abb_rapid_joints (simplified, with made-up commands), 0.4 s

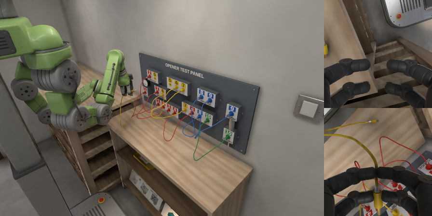R joints -32 -2 52 85 104 165 86, 475 43 284, 26 15 -96, 60 75 28, 0, tips 19 -9 130, 18 5 131, -18 11 129, -18 -12 129. L joints 0 -31 35 105 127 139 107, 341 197 81, 0 0 -100, -94 34 0, 20, tips 19 18 131, 18 -18 131, -18 -18 131, -18 18 130. Torso joints 773. Base. Camera -50 -914 805, 54 67 -51, 76 -65 -6
T_ROB_R: MoveAbsJ [-31.8,-1.8,52.2,85.1,104.1,164.9,86.1], v10, fine, tool0;
T_ROB_R: g_MoveTo 0.0;
T_ROB_R: Set_thumb [18.6,-8.5,130.3];
T_ROB_R: Set_index [18.4,4.9,131.1];
T_ROB_R: Set_middle [-18.4,10.7,129.2];
T_ROB_R: Set_ring [-18.4,-12.3,129.4];
T_ROB_L: MoveAbsJ [-0.3,-31.2,34.5,105.1,126.7,139.0,107.1], v10, fine, tool0;
T_ROB_L: g_MoveTo 20.4;
T_ROB_L: Set_thumb [18.6,18.4,130.8];
T_ROB_L: Set_index [18.4,-18.0,130.6];
T_ROB_L: Set_middle [-18.4,-18.3,130.7];
T_ROB_L: Set_ring [-18.4,18.1,130.4];
Set_torso [773.3];
Set_base [0.0,0.0,0.0];

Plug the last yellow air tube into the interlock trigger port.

T_ROB_R: MoveAbsJ [-25.1,-13.1,57.7,78.4,104.4,165.1,92.1], v300, fine, tool0;
T_ROB_R: Set_thumb [18.6,1.2,123.9];
T_ROB_R: Set_index [18.4,-9.9,120.5];
T_ROB_R: Set_middle [-18.4,-2.5,122.0];
T_ROB_R: Set_ring [-18.4,1.4,122.1];
T_ROB_L: g_MoveTo 20.0;
T_ROB_L: Set_thumb [18.6,18.5,130.7];
T_ROB_L: Set_index [18.4,-17.7,130.8];
T_ROB_L: Set_middle [-18.4,-18.1,130.5];
T_ROB_L: Set_ring [-18.4,18.0,130.5];
